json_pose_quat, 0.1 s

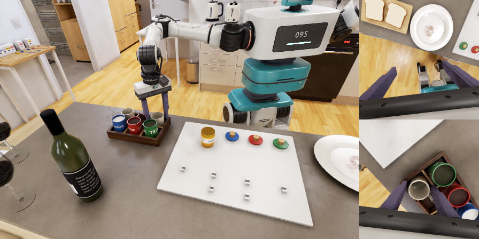R 215 -585 974, 0 0 -100, 35 -94 0, 67. L 421 131 1235, 0 0 -100, 0 -100 0, 128. Base. Camera 866 -566 1445, -79 9 -60, 14 99 -5
{"right": {"position": [0.215, -0.585, 0.974], "rotation": [0.001, -0.985, -0.175, 0.000], "gripper": 0.067}, "left": {"position": [0.421, 0.131, 1.235], "rotation": [0.000, 1.000, 0.000, 0.000], "gripper": 0.128}, "base": [0.000, 0.000, 0.000]}

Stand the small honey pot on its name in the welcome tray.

{"right": {"position": [0.215, -0.585, 0.980], "rotation": [0.001, -0.985, -0.175, -0.001]}}
